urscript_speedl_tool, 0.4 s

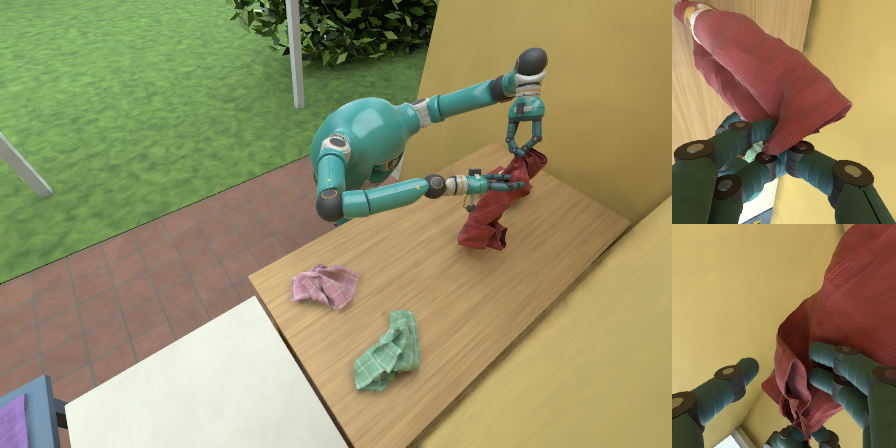R 528 612 683, 100 -3 5, -2 52 85, 40, tips 0 -29 146, 12 28 146, -12 28 146. L 541 543 735, 6 82 -58, 57 -50 -65, 0, tips 0 -2 142, 12 -14 146, -12 6 142. Base. Camera 1763, 2 76 65, 100 -2 0

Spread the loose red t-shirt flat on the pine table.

speedl(in_tool([0.000, 0.000, 0.021, 0.00, 0.00, 0.00]), a=5) # right
rq_move(174) # right
set_thumb([0.000, 0.000, 0.000]) # right
set_index([0.000, 0.000, 0.000]) # right
set_middle([0.000, 0.000, 0.000]) # right
speedl(in_tool([0.000, 0.000, 0.000, 0.00, 0.00, 0.00]), a=5) # left
rq_move(255) # left
set_thumb([0.000, 0.000, 0.000]) # left
set_index([0.000, 0.000, 0.000]) # left
set_middle([0.000, 0.000, 0.000]) # left
set_base([0.000, 0.000, 0.000])
